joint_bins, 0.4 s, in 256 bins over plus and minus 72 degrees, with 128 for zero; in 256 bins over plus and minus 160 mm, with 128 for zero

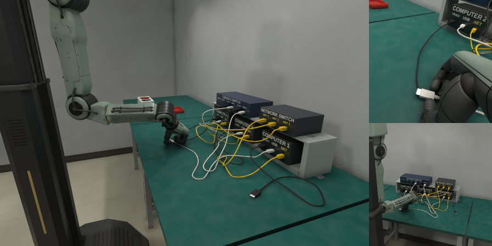R joints 23 -7 100 41 -83 -40, 446 25 799, -19 36 -91, 91 41 -2, 9, tips 22 37 128, 23 76 131, 8 53 89, -13 48 79. Torso joints 720. Base. Camera 216 -923 1211, 28 91 -30, 95 -30 -2

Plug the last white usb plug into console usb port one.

129 129 126 131 125 120 6 128 131 128 128 124 128 128 128 128 128 128 128 128 128 128 128
